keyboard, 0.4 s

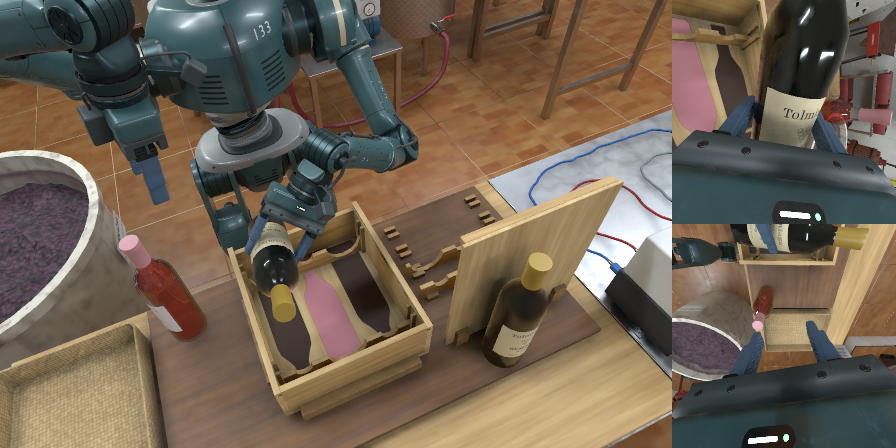R -279 391 418, -12 99 -8, 59 1 -81, 60. L -174 644 470, -53 68 -50, -80 -60 5, 74. Base. Camera 876, -7 77 64, 100 9 0

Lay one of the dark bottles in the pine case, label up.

L> a7 f32 w1 i16 q4 j2 x10
